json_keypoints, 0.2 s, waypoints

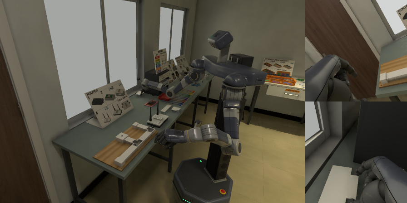R 394 -777 796, 33 -36 -87, -73 -68 0, 26, tips 10 19 124, 21 78 126, 6 44 66, -10 40 59, -21 39 53. L 549 342 978, 45 -30 -84, -79 32 -53, 32, tips 15 -14 125, 15 -79 125, 6 -43 74, -10 -40 66, -21 -39 60. Base. Camera 796 1005 1530, -25 -87 -41, -96 27 3
{"right": {"points": [354.7, -734.1, 900.9, 411.4, -760.9, 796.0, 377.4, -792.5, 796.0], "thumb": [10.4, 19.1, 124.0], "index": [20.7, 77.6, 125.9], "middle": [6.3, 43.5, 65.9], "ring": [-9.7, 40.0, 58.9], "little": [-21.0, 39.2, 53.4]}, "left": {"points": [495.0, 377.2, 1079.0, 528.1, 350.0, 963.9, 569.2, 333.2, 991.5], "thumb": [14.8, -14.0, 124.6], "index": [14.8, -79.1, 125.4], "middle": [6.4, -43.4, 74.2], "ring": [-9.8, -39.9, 66.1], "little": [-21.1, -38.7, 59.8]}, "base": [0.0, 0.0, 0.000]}

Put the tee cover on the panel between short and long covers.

{"right": {"points": [360.7, -708.3, 934.0, 413.6, -737.4, 829.0, 390.6, -760.7, 829.0], "thumb": [21.4, 41.1, 119.0], "index": [17.8, 53.6, 119.9], "middle": [6.3, 43.5, 63.9], "ring": [-9.8, 40.9, 57.4], "little": [-21.0, 40.2, 52.0]}, "left": {"points": [494.8, 377.4, 1079.0, 527.8, 350.3, 963.9, 569.0, 333.4, 991.6], "thumb": [14.6, -13.8, 124.6], "index": [14.8, -79.2, 125.3], "middle": [6.3, -43.2, 73.9], "ring": [-9.9, -39.9, 65.9], "little": [-20.8, -38.6, 59.8]}}
